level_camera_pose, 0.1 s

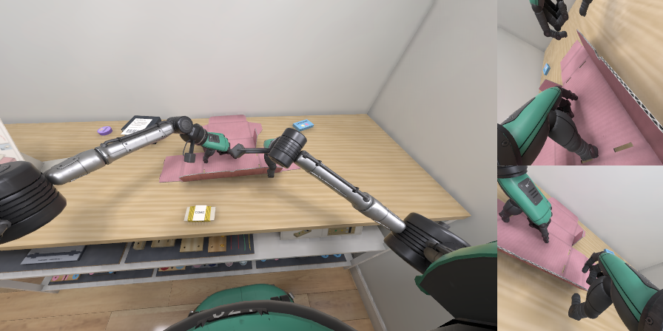R 72 406 370, 4 100 9, 0 -9 100, 29, tips 16 17 109, 16 78 110, 6 44 74, -10 40 66, -22 39 60. L -104 473 464, -6 97 23, -97 -1 -22, 71, tips 16 11 122, 15 -106 124, 6 -44 74, -10 -40 66, -21 -39 60. Base. Head -8 43. Camera 487, 1 74 67, 100 -1 0
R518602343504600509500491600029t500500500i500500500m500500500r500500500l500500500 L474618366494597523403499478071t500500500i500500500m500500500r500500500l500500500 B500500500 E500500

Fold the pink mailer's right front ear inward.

R525605335509600498504502600037t498494504i499504504m500500499r500500499l501500499 L473623366491597521402495478056t500497501i505514504
